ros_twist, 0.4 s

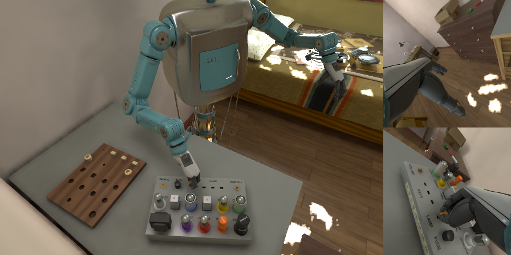R 453 -324 92, 1 -2 -100, 100 3 1, 4, tips 15 36 123, 23 54 124, 6 57 125. L 397 423 205, 0 0 -100, -100 0 0, 96, tips 15 12 123, 21 -106 124, 4 -106 125. Base. Camera 862 -517 816, -64 32 -70, 47 88 -3

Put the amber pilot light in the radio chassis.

right_twist: {linear: {x: 0.001, y: -0.002, z: -0.013}, angular: {x: -0.01, y: 0.00, z: 0.00}}
right_gripper: {position: 0.000}
right_thumb: {thumb_x: 0.000, thumb_y: 0.000, thumb_z: 0.000}
right_index: {index_x: 0.000, index_y: 0.000, index_z: 0.000}
right_middle: {middle_x: 0.000, middle_y: 0.000, middle_z: 0.000}
left_twist: {linear: {x: 0.000, y: 0.000, z: 0.000}, angular: {x: 0.00, y: 0.00, z: 0.00}}
left_gripper: {position: 0.096}
left_thumb: {thumb_x: 0.000, thumb_y: 0.000, thumb_z: 0.000}
left_index: {index_x: 0.000, index_y: 0.000, index_z: 0.000}
left_middle: {middle_x: 0.000, middle_y: 0.000, middle_z: 0.000}
cmd_vel: {linear: {x: 0.000, y: 0.000}, angular: {z: 0.000}}
